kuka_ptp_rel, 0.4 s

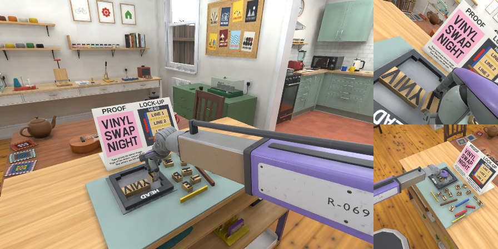R joints -17 80 188 -7 -43 11, 785 229 65, -1 0 -100, 99 16 -1, 19, tips 15 17 122, 15 70 123, 7 33 73, -8 29 66, -17 31 59. Torso joints 708. Base. Camera 144 388 550, 83 -40 -38, -43 -90 1

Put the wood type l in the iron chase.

PTP_REL {A1 -0.05, A2 -0.05, A3 -0.4, A4 -0.23, A5 0.51, A6 0.31}
GRIP(4.2)
